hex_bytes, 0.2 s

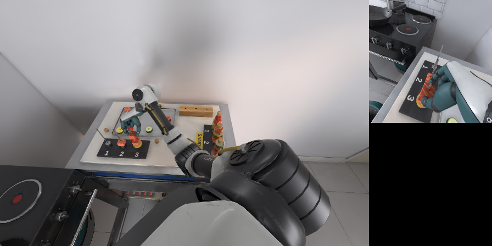R -250 539 379, -3 92 -40, -100 0 7, 19, tips 15 21 125, 15 66 125, 6 44 66, -10 41 59, -22 40 54. Base. Head -43 50. Camera 689, 0 77 64, 100 0 0

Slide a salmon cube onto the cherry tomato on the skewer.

7AD7A670580B8057E69F27FE7538018018D380180180081B8027FE81C7FB800811800800800800800
